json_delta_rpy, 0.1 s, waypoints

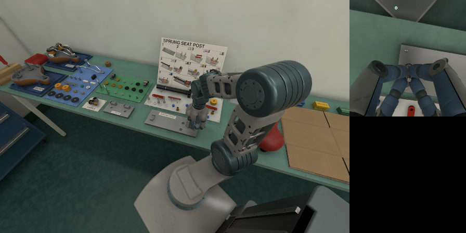R 255 -242 836, 0 0 -100, 100 -5 0, 10, tips 0 -13 157, 15 0 157, 0 16 157, -14 0 157. Camera -3 115 1465, 47 -39 -79, -64 -77 0

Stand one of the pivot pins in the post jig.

{"arm": {"position": {"x": -0.5, "y": 0.0, "z": 0.3}, "rotation": {"roll": 0.0, "pitch": 0.0, "yaw": 0.7}, "grip": 0.14, "thumb": {"thumb_x": 0.0, "thumb_y": -7.6, "thumb_z": -0.1}, "index": {"index_x": 5.2, "index_y": 0.0, "index_z": 0.0}, "middle": {"middle_x": 0.0, "middle_y": 4.2, "middle_z": 0.0}, "ring": {"ring_x": -6.4, "ring_y": 0.0, "ring_z": -0.1}}}
